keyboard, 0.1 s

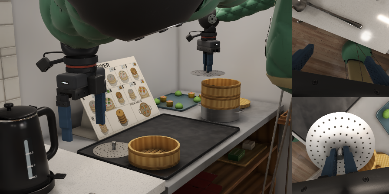R 259 294 1648, 0 100 0, -40 0 92, 15. L -134 264 795, 0 100 0, 45 0 89, 110. Base. Camera 529, 0 25 97, 100 1 0

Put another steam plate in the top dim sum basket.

R> d19 f2 w13 e1 x15
